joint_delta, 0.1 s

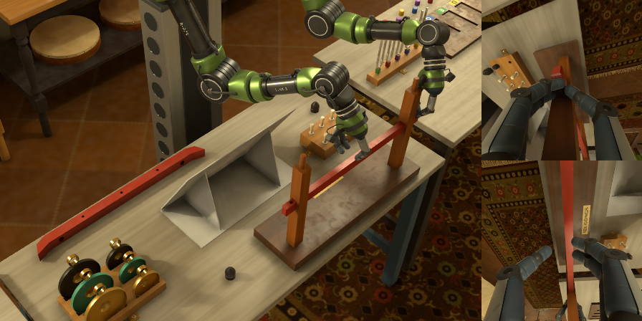R joints -17 21 97 -6 -77 -159, 628 -51 293, 3 14 -99, -100 4 -2, 30, tips 0 -24 145, 12 23 146, -12 23 147. L joints 11 23 87 29 -82 153, 633 256 250, -10 -18 -98, 92 -39 -2, 5, tips 0 13 145, 12 -4 143, -12 -16 147. Torso joints 693. Base. Camera 1314 -1160 1587, -49 49 -72, 70 71 1

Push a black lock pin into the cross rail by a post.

Rt500500500i500500500m500500500 L500500499500501500504t500503500i500497501m500497500
